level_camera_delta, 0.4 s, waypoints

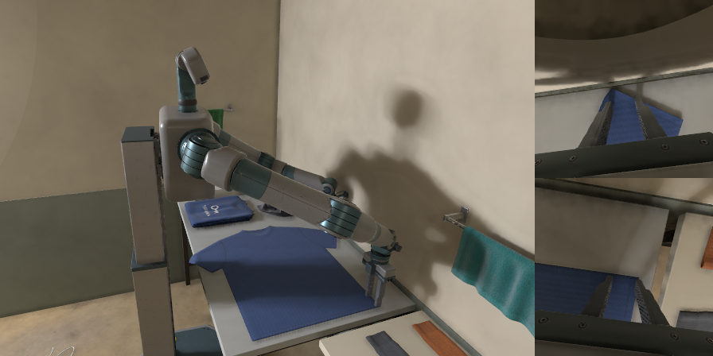R 414 878 1058, 0 100 0, 35 0 -94, 46. L 347 879 1547, 16 98 6, 35 0 -94, 45. Base. Camera 900, 1 36 93, 100 -2 0

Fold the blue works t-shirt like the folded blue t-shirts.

R499505500 L500504500
